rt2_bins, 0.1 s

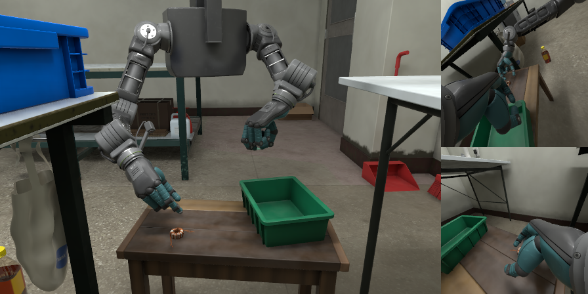R 665 -277 482, 8 64 -77, 99 -13 0, 29, tips 15 16 124, 15 77 125, 6 44 74, -10 40 66. L 611 -41 565, 1 -4 -100, -15 99 -4, 2, tips 17 -34 106, 18 -58 108, 6 -44 67, -10 -41 60. Base. Camera 1310 -381 814, -91 30 -29, 32 95 -2

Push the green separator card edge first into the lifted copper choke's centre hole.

0 132 127 125 128 128 124 178 128 128 128 128 128 128 128 128 128 128 128 128 128 128 128 128 128 128 254 128 128 128 128 128 128 128 128 128 128 128 128 128 128 128
